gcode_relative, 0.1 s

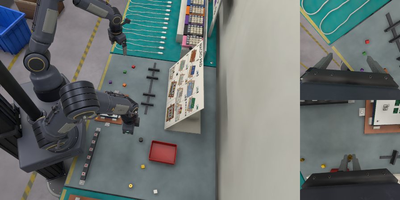R 375 -214 888, 0 -1 -100, 47 88 -1, 13. L 477 298 927, 1 0 -100, 34 -94 0, 110. Base. Camera 269 -674 1912, 21 49 -85, 93 -37 2

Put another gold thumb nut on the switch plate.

T1 G91 G1 X-7.1 Y22.4 Z0.3 A-0.1 B-0.1 C11.7 S0.2
